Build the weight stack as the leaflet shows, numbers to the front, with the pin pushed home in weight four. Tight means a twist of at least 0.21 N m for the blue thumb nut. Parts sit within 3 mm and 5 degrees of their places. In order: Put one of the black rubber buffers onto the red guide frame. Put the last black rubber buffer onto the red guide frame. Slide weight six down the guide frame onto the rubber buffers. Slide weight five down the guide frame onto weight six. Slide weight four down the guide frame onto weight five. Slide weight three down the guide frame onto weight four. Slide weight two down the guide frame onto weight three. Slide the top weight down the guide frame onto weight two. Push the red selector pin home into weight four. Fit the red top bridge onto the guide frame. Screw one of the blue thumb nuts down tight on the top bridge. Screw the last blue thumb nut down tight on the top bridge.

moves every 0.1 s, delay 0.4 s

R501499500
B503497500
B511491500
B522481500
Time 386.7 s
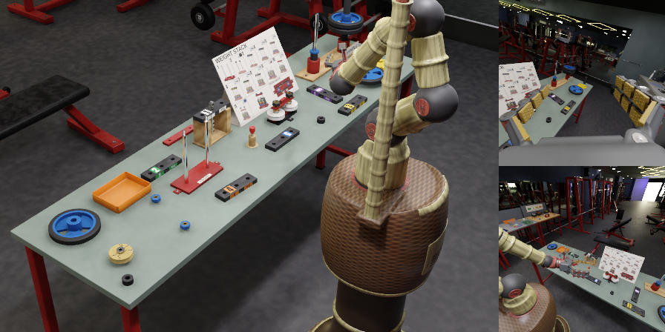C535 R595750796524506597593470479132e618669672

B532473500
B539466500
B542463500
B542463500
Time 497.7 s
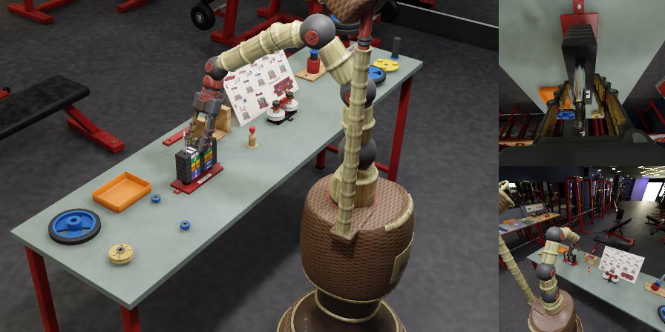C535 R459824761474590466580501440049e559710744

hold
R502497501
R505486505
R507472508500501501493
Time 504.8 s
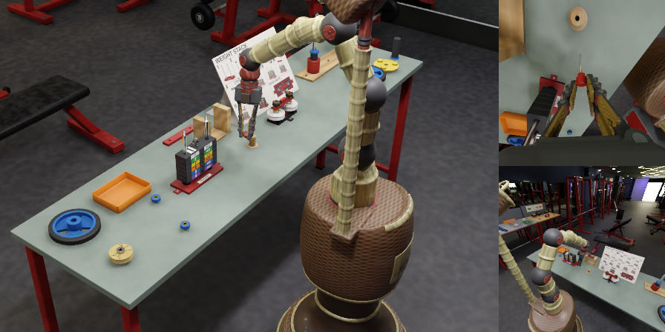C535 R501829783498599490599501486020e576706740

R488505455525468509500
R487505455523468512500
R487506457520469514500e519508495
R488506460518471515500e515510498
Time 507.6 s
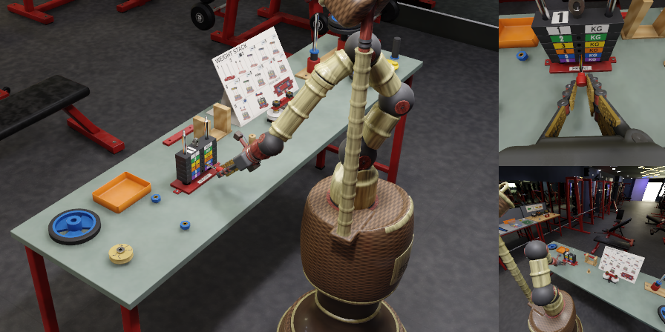C535 R483841742443570543560500580020e592715725

R493499503499501501500
R494498504
R496498505
R497498504
R498498503
hold
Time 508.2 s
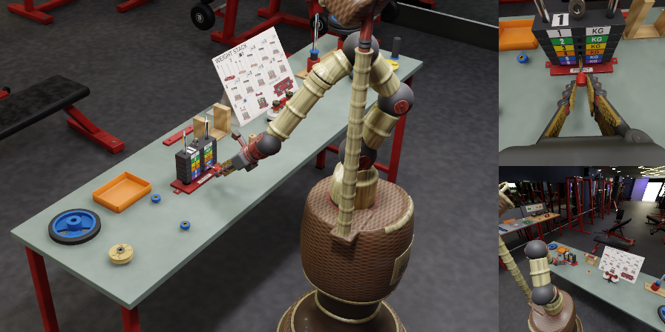C535 R480841743443570542561502580020e589716725

R501498500
hold
hold
hold
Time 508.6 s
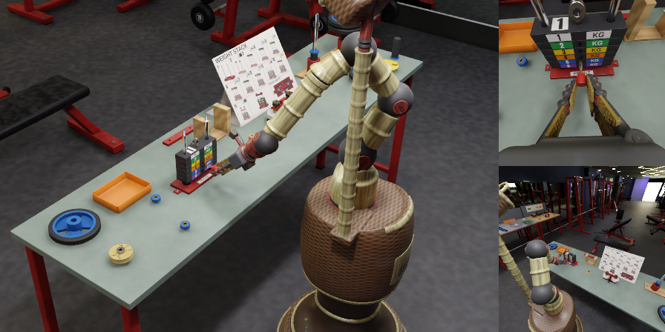C535 R479841744442570542561502579020e588716725

R495498505
R489498509
R486499512
R486499512
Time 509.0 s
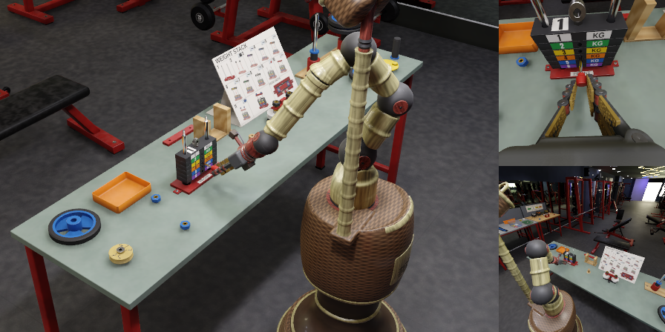C535 R479841744442570542561502580020e588716725

R488498511
R490498509
R492498507
R494498505
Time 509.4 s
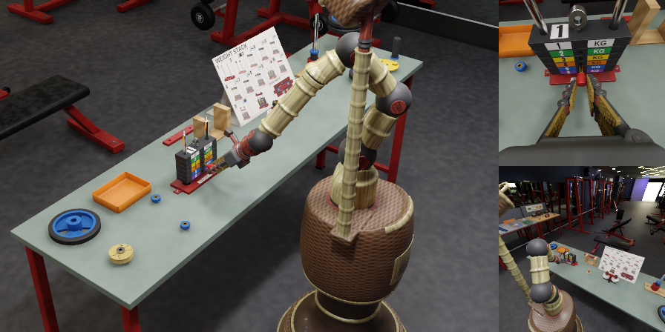C535 R473841748443570542561502580020e584716725

R497498503
hold
hold
R499498502500500500516
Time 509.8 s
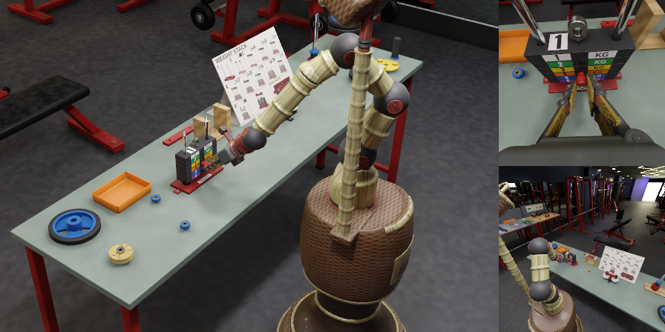C535 R469841751443570542561502579021e581717725

hold
hold
hold
hold
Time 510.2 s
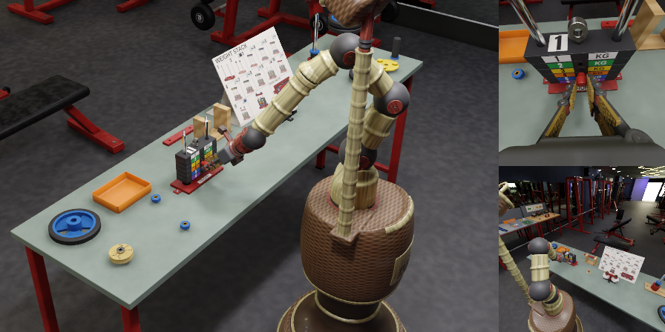C535 R469841751443570542561501579020e580717725

hold
hold
hold
R504494497
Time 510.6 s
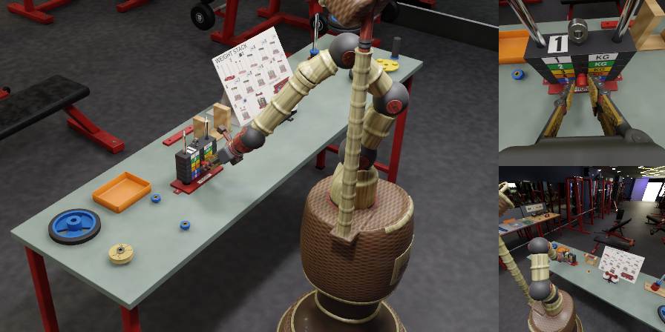C535 R469841751443570542561501579036e580717725

R511486492
R517475489497502498504
R518465490492504494500
R514460491488505491510
R509458494487506491500
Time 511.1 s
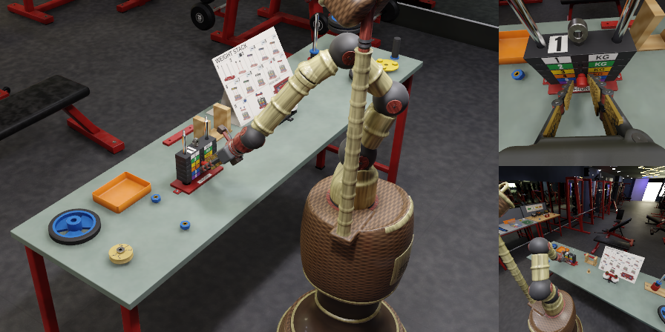C535 R469840751443570542561501579036e582716725

R504455497486508491500
R502452499485509492510
R498447505484511494500
R494443514485514496505
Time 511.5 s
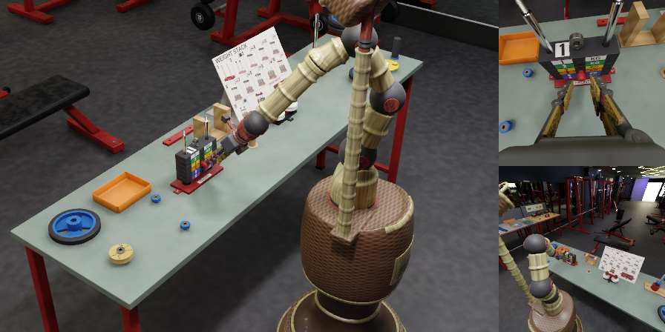C535 R476826747451579537565505576039e591704726

R488448529489518498500
R483460543494520498500
R479476554498520496500
R476486559500518496500
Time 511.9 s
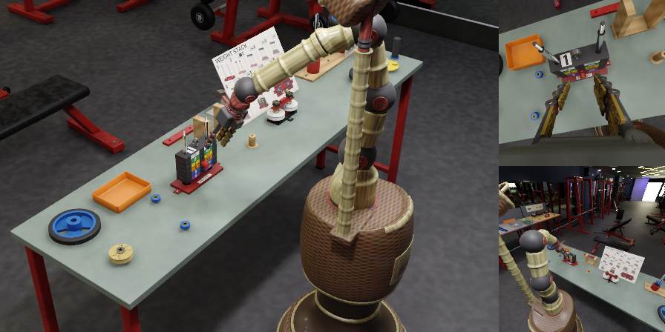C535 R476806748463590525576513564053e595699726

R476494560497516501500
R476497560493514508500
R477497561492513513500
R477497561494513514500
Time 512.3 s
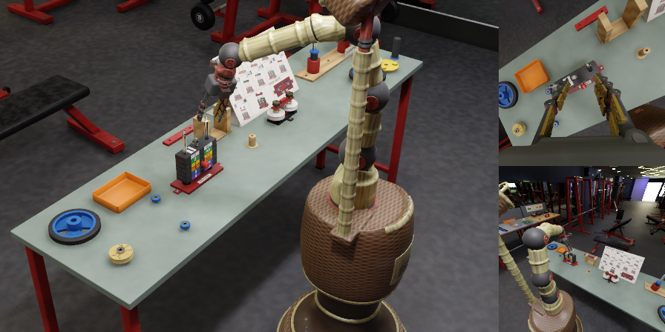C535 R468792766474593526590514540055e582700729

R476498561496514513500
R475500561497514511500
R475502561497515508500
R476506560496516504500
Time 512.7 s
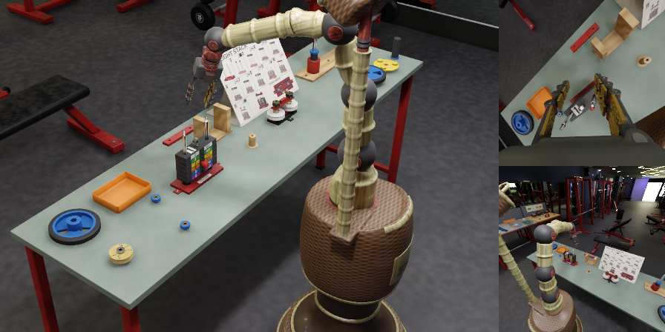C535 R458791790469593522594527520055e572702737

R479518556493518499500
R481531550489519496500
R486546538484519494500
R492554525481518493500
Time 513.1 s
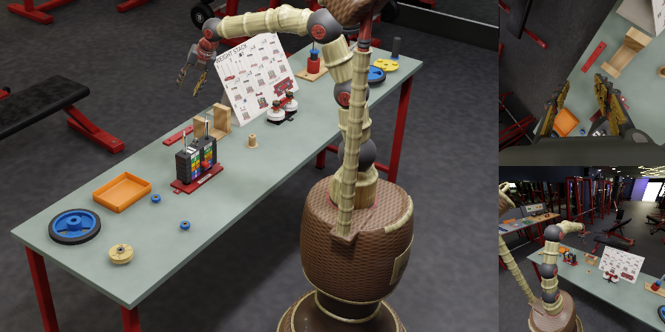C535 R447792815462590523592539499055e559708749

R498560512479516493500
R501561504478514494500
R503560499477512496500
R502556498477511497500
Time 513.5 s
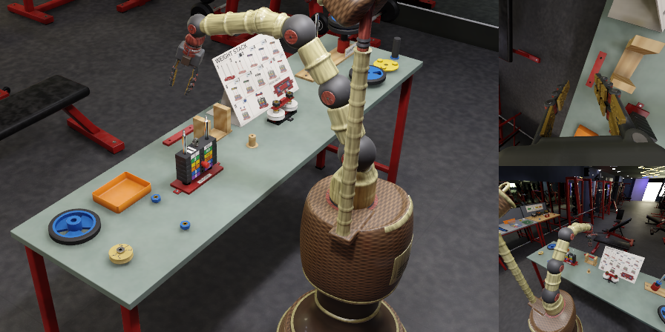C535 R439807833474596514590529469055e540723767

R502544499484509499500
R501530500492507501500
R501512499498504502500
R502502498
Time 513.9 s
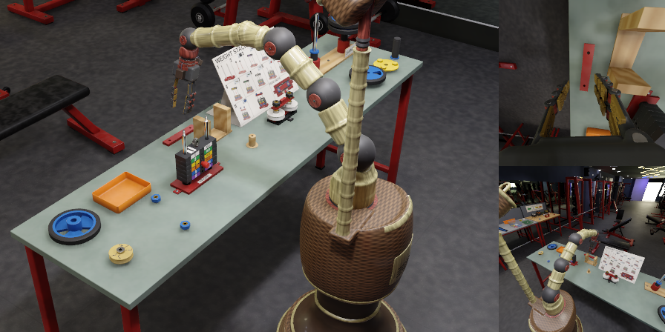C535 R439832835483598486584507446055e529742782

hold
hold
hold
hold
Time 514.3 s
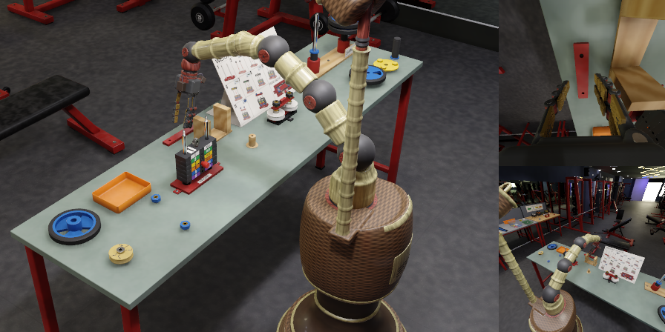C535 R439844835481595476579500438055e528746785

hold
hold
hold
R501498499
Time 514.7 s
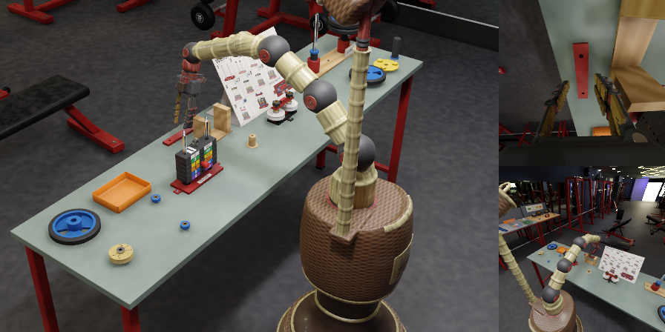C535 R439844835481595477579500438055e528746785

hold
R501498498
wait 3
R500506498500500501495
R499514495500500501490
R498517494
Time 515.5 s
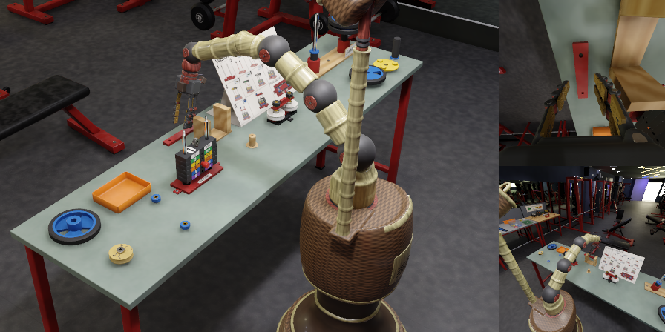C535 R439844834481595477579501438055e528746785

R497514495500500500486
R498512495
R499510496
R500506497
R501501499
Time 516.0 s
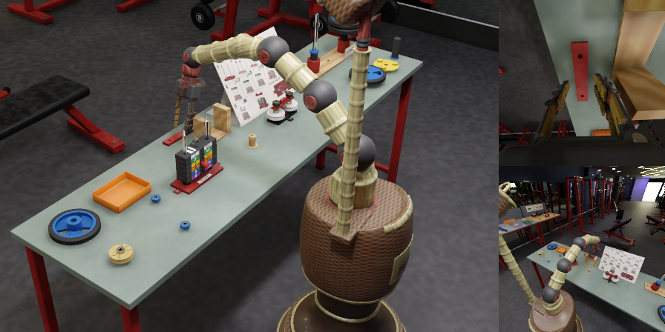C535 R438850833481595476579501438048e527748785

hold
R501498500500500500482
hold
hold
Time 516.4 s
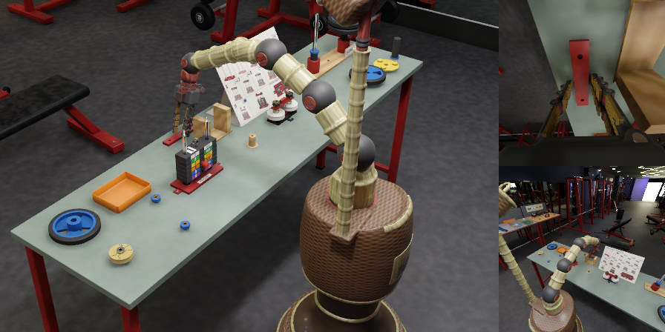C535 R437854832481595476579501438041e526749785

hold
hold
hold
hold
hold
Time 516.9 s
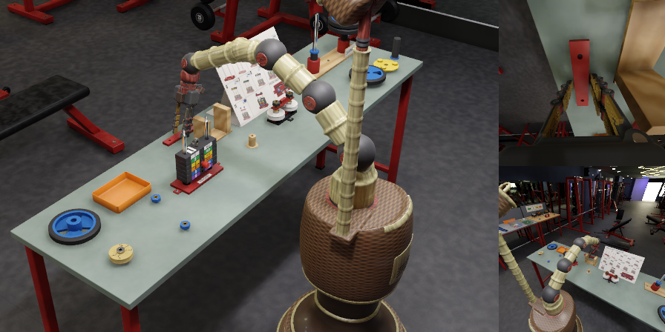C535 R437854832481595476579501438033e526749785

hold
hold
R501488498
R500477496
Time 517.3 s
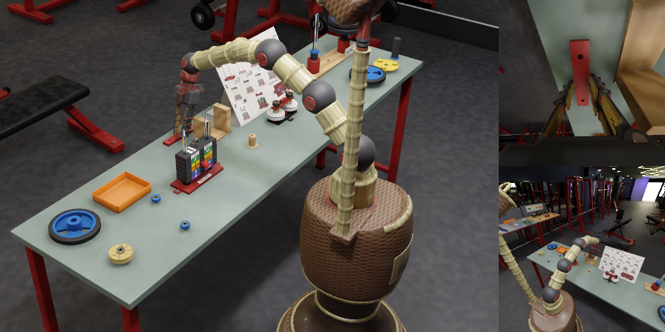C535 R437854832481595476579501438031e526749785

R497466487
R496462476
R492460462
R488459452
R488459447
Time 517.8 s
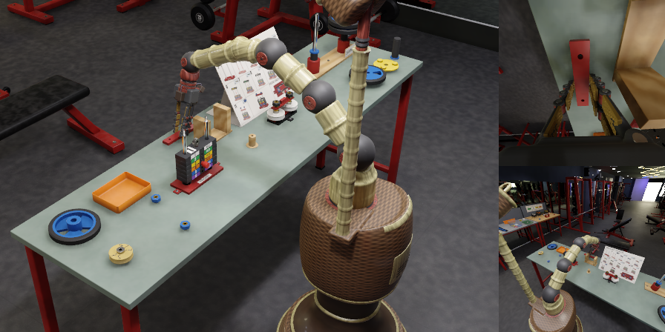C535 R437849831481595476579501438031e527745783

R490459446500499500500
R496457448
R504456449499499500500
R513454451
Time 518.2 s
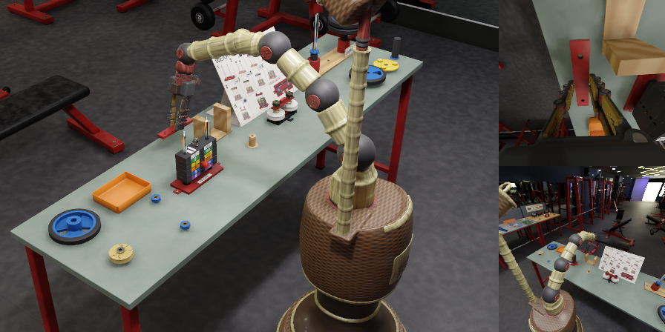C535 R433834814480595477579501438031e529734771

R521455453499499500500
R529455456
R535457459
R539458462499499500500
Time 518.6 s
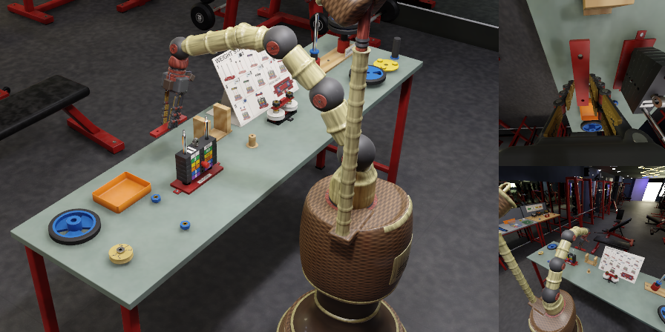C535 R432818792481595477579501439031e536723758

R540461465
R536467470
R530476476
R520492485
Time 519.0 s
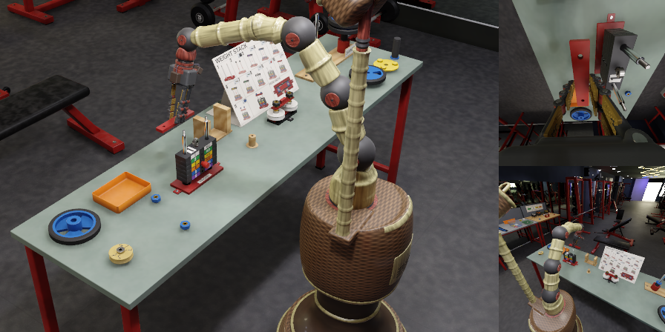C535 R443801774480595477579502439031e553710746

R511505492
R505508498
hold
hold
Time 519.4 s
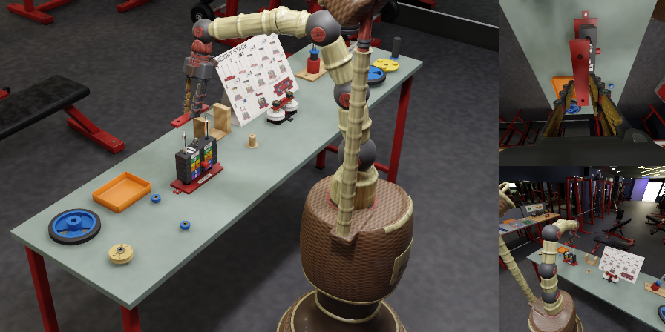C535 R457789762480595476580502440031e566704739

hold
hold
hold
hold
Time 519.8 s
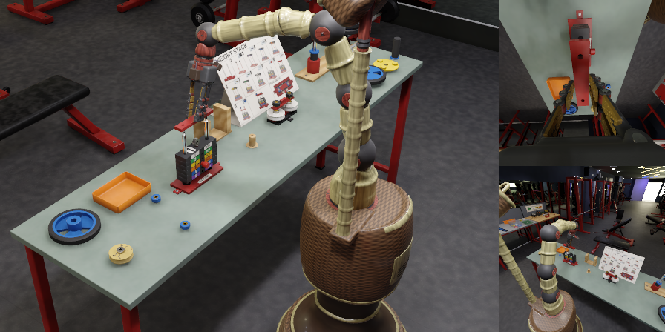C535 R458793760481595476580501440031e566704738

hold
hold
R502497501
hold
